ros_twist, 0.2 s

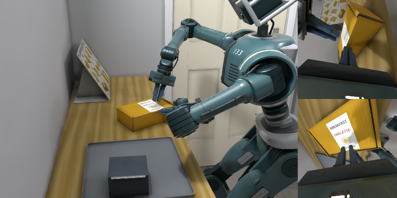R 436 -75 907, 24 24 -94, -83 -46 -33, 12. L 400 -27 868, 85 -49 -22, -19 11 -98, 3. Base. Camera 318 1197 1425, 11 -92 -38, -99 -11 -1

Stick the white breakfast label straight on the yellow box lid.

right_twist: {linear: {x: 0.011, y: -0.235, z: 0.092}, angular: {x: 0.24, y: 0.37, z: -0.16}}
right_gripper: {position: 0.052}
left_twist: {linear: {x: 0.048, y: 0.077, z: 0.058}, angular: {x: 0.00, y: 0.00, z: 0.00}}
left_gripper: {position: 0.043}
cmd_vel: {linear: {x: 0.000, y: 0.000}, angular: {z: 0.00}}
